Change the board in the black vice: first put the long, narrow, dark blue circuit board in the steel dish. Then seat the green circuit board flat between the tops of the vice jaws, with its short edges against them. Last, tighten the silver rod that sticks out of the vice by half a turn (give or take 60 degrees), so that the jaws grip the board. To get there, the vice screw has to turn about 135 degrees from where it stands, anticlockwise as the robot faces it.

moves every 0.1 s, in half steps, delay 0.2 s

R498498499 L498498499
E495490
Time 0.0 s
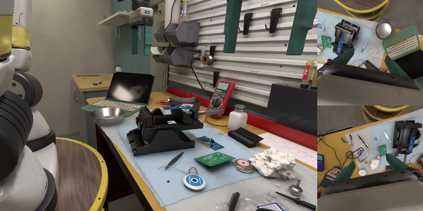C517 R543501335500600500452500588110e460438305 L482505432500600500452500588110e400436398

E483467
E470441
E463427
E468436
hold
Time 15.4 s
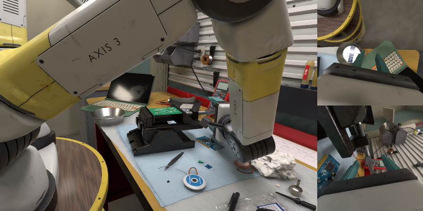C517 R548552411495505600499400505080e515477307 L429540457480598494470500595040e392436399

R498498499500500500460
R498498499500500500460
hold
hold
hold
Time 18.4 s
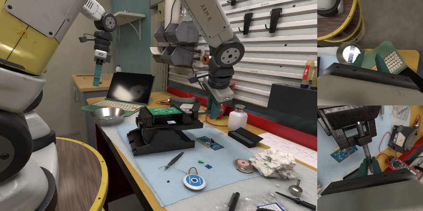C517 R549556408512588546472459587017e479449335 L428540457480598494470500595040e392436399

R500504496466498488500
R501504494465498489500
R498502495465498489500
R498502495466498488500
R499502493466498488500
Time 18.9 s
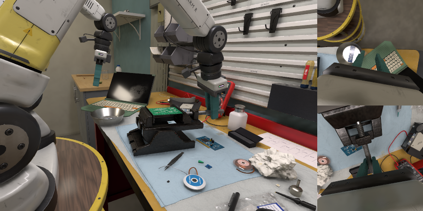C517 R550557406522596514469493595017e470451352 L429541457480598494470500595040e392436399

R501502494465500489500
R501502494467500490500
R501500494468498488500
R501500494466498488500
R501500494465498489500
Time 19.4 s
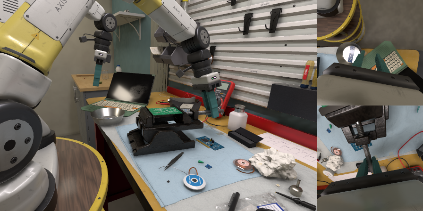C517 R550556405533593483471527592017e462458369 L428541457480598494470500595040e392436399

R501500494465498489500
R501500494466498488500
R501498494466498488500
R501498494465500489500
R501498494465500489500
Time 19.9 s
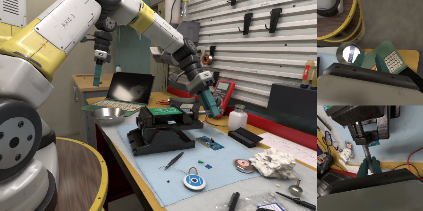C517 R551556403542578454475559577017e457471384 L428541457480598494470500595040e392436399

R500496496468500488500e486564548
R498496495466500488500
R500496496466500488500
R501496494465500489500
R500496496468500488500
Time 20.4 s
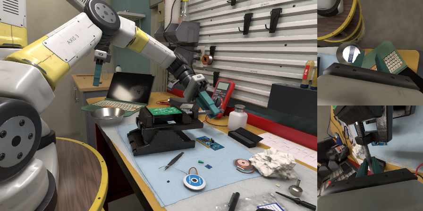C517 R551554403549554432483583554017e453487396 L428541457480598494470500595040e392436399

R500498496479500493500
R499500497
hold
hold
R499500497501500498525
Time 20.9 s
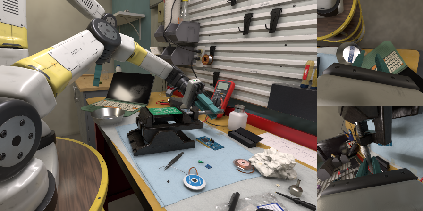C517 R551554402552540425487591540017e453495400 L428541457480598494470500595040e392436399

hold
hold
hold
hold
hold
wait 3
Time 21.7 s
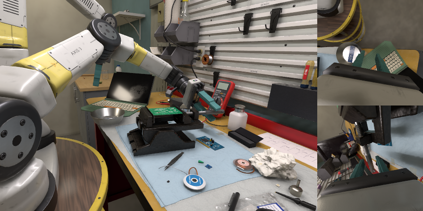C517 R551554402552540425488591540042e452495400 L428541457480598494470500595040e392436399

hold
R493494506
R482484523499500502500
R468474534505502504500
R459466534514504508500
R459462524520504513500
R465466506526504516500
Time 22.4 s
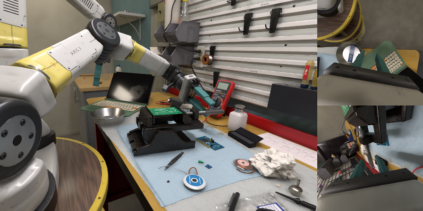C517 R545549409550546426485588544042e451493400 L428541457480598494470500595040e392436399

R472474494528506516500
R476476490528508516500
R480478487528506516500
R480478485530506517500
R479478484530506517500
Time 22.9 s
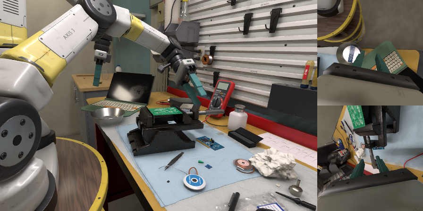C517 R537541409536572441474569568042e452475389 L428541457480598494470500595040e392436399

R479476484528506516500
R480476487528506516500
R480476487527506518500
R480476487527506518500
R480476487528506516500
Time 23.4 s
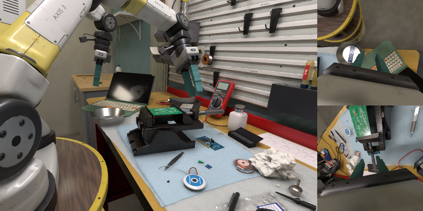C517 R532535406521589459470546584042e454460374 L428541457480598494470500595040e392436399

R479476489528506516500
R481478489524506515500
R487486490516504509500
hold
R499498497502500501500
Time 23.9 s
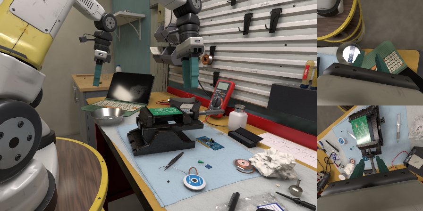C517 R527530404507598479470522593042e456450360 L428541457480598494470500595040e392436399

hold
hold
hold
hold
R500498496
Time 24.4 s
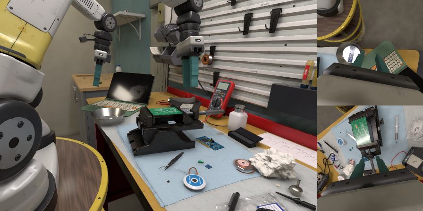C517 R527530404507598480470521593042e456450360 L428541457480598494470500595040e392436399

hold
hold
hold
hold
hold
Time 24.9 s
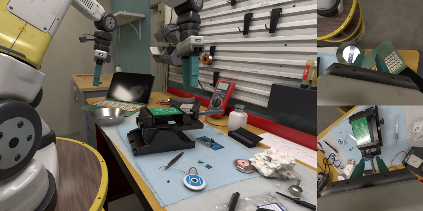C517 R527530404507598480470521593042e456450360 L428541457480598494470500595040e392436399

done
